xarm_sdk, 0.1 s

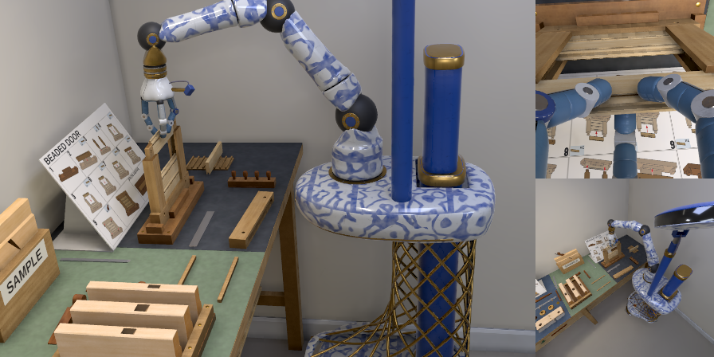R 576 100 261, 4 4 -100, 54 84 6, 20, tips 0 -20 147, 19 9 147, -11 7 150. Base. Camera -49 1715 908, 19 -88 -43, -98 -17 -8
arm.set_servo_cartesian([575.7, 100.0, 260.7, 176.5, 0.6, 147.1])
arm.set_gripper_position(121)
arm.move_thumb(0.0, -20.3, 146.7)
arm.move_index(18.8, 9.1, 146.6)
arm.move_middle(-11.3, 6.9, 149.7)
base.move(0.0, 0.0, 0.0)

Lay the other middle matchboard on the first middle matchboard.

arm.set_servo_cartesian([575.8, 100.1, 255.5, 176.6, 0.6, 147.1])
arm.set_gripper_position(32)
arm.move_thumb(0.0, -18.9, 146.2)
arm.move_index(16.4, 10.2, 146.1)
arm.move_middle(-3.1, 2.4, 145.9)
base.move(0.0, -0.1, 0.0)
